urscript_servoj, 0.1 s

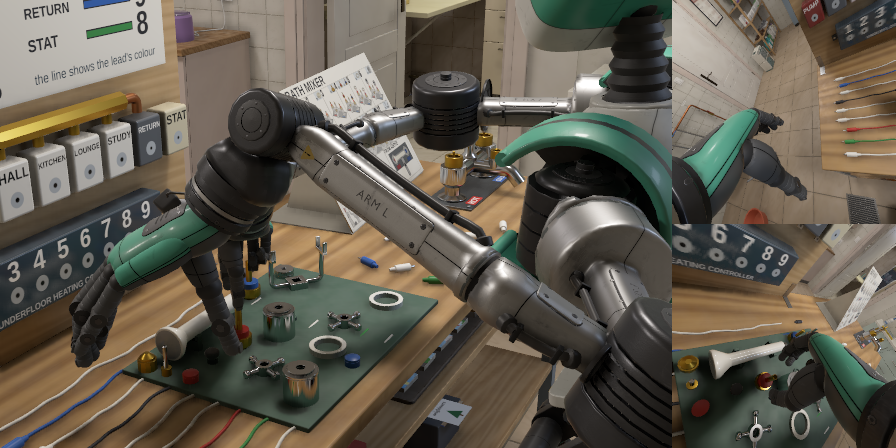R joints 95 -9 -98 62 61 -102 119, 534 84 99, 0 0 -100, 66 -75 1, 46, tips 15 16 125, 23 78 125, 6 77 126, -10 40 66, -22 39 60. L joints 100 121 -68 130 83 -81 36, 312 494 273, 1 0 -100, -88 -47 -1, 96, tips 15 12 123, 21 -106 124, 4 -106 125, -13 -107 122, -28 -104 102. Torso joints 269. Base. Camera -155 1018 648, 46 -81 -36, -87 -49 0
servoj([1.6616, -0.1605, -1.7069, 1.0897, 1.0628, -1.7789, 2.0764]) # right
rq_move(132) # right
set_thumb([0.015, 0.016, 0.125]) # right
set_index([0.023, 0.078, 0.125]) # right
set_middle([0.006, 0.077, 0.126]) # right
set_ring([-0.010, 0.040, 0.066]) # right
set_little([-0.022, 0.039, 0.060]) # right
servoj([1.7539, 2.1192, -1.1833, 2.2604, 1.4474, -1.4221, 0.6334]) # left
rq_move(0) # left
set_thumb([0.015, 0.012, 0.123]) # left
set_index([0.021, -0.106, 0.124]) # left
set_middle([0.004, -0.106, 0.125]) # left
set_ring([-0.013, -0.107, 0.122]) # left
set_little([-0.028, -0.104, 0.102]) # left
set_torso([0.269])
set_base([0.000, 0.000, 0.0000])

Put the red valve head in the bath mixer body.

servoj([1.6336, -0.1599, -1.6900, 1.0825, 1.0294, -1.7866, 2.0770]) # right
rq_move(133) # right
set_thumb([0.015, 0.016, 0.124]) # right
set_ring([-0.010, 0.040, 0.067]) # right
set_little([-0.021, 0.039, 0.060]) # right
servoj([1.7544, 2.1179, -1.1808, 2.2592, 1.4486, -1.4243, 0.6332]) # left
set_base([0.000, 0.000, -0.0001])
